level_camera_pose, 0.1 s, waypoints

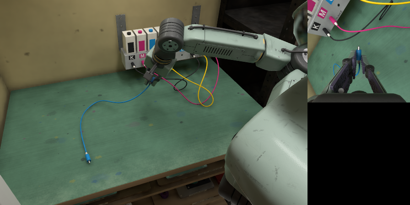R -6 488 721, -22 88 43, 83 40 -39, 12. Base. Camera 628, 0 63 77, 100 0 0
R498622430478588543583540461012 B500500500

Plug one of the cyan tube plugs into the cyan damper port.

R513621433485589543594526479000
